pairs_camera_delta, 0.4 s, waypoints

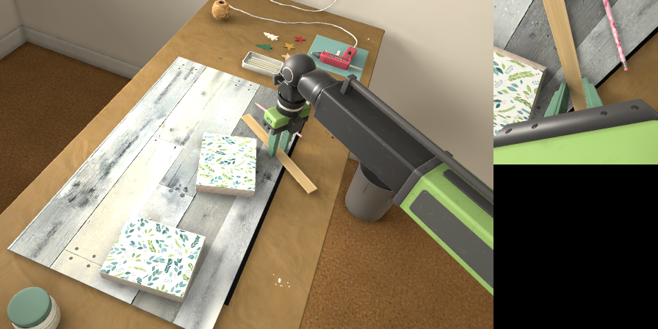R 83 -43 1079, -13 64 76, 82 -36 44, 29. Camera 801, 13 -64 -76

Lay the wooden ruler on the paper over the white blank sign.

position x=+7 y=-37 z=-44 grip=-10
